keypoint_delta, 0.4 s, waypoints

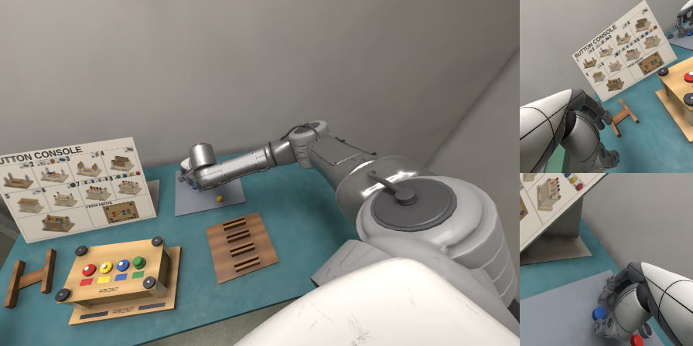R -267 677 573, 0 100 0, -70 0 71, 31, tips 15 27 134, 25 75 136, 7 74 135, -11 44 71. L -630 523 75, 0 100 0, 39 0 -92, 44, tips 14 -20 134, 25 -80 135, 6 -81 135, -10 -43 71. Base. Head -38 47. Camera 1516, 0 73 68, 100 0 0

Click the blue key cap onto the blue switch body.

R501515500488500512510500490t502508500i500492500m500492500r500501499 L500500500t500500500i501499500m500500500r500500500 B500500500 E501500
